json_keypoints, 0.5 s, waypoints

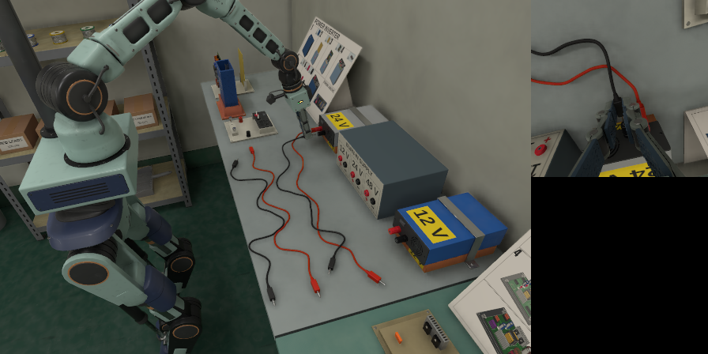R 639 234 62, 26 0 -97, 0 100 0, 12. Base. Camera 267 -780 731, 16 76 -63, 96 -25 -7
{"arm": {"points": [608.0, 234.4, 178.5, 638.7, 218.2, 62.5, 638.7, 249.9, 62.4]}, "base": [0.0, 0.0, 0.000]}

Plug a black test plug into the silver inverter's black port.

{"arm": {"points": [620.1, 233.8, 177.2, 651.4, 223.9, 61.4, 651.3, 243.9, 61.3]}, "base": [-0.2, 0.1, 0.000]}
